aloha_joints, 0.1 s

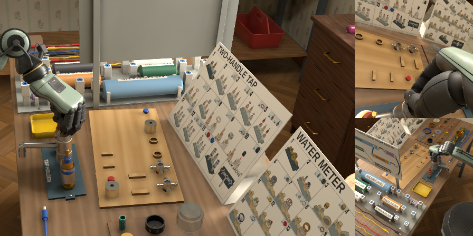R joints -34 -7 123 -30 -93 50, 467 148 132, 2 1 -100, 92 -40 1, 0, tips 29 59 141, 22 66 148, 8 54 76, -14 52 67. Torso joints 757. Base. Camera 620 -978 929, 10 83 -55, 99 -6 9
[-0.590, -0.114, 2.148, -0.529, -1.615, 0.866, 0.00, 0.029, 0.059, 0.141, 0.022, 0.066, 0.148, 0.008, 0.054, 0.076, -0.014, 0.052, 0.067, 0.757, 0.000, 0.000, 0.000]

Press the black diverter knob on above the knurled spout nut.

[-0.593, -0.123, 2.156, -0.528, -1.621, 0.863, 0.00, 0.023, 0.065, 0.139, 0.026, 0.046, 0.139, 0.008, 0.053, 0.077, -0.014, 0.051, 0.067, 0.757, 0.000, 0.000, 0.000]
